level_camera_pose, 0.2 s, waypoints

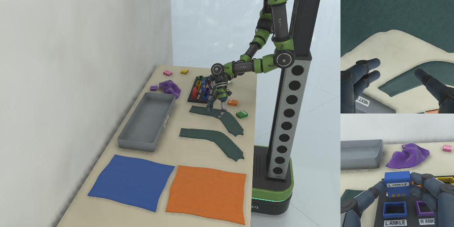R 181 967 1779, -88 40 24, 23 -6 97, 37, tips 0 -26 145, 12 29 146, -12 27 147. L 211 1004 1508, -27 95 -11, 53 5 -85, 57, tips 0 38 145, 12 -37 147, -12 -37 146. Base. Camera 1080, -2 55 83, 100 4 0
R545742695412540524523494597037t500500500i500500500m500500500 L553751627473595489553505415057t500500500i500500500m500500500 B500500500

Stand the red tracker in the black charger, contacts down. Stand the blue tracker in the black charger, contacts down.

R549746692412542523523496597022t500511497i500496499m500486496 L555753625472595486547500412058i500499500
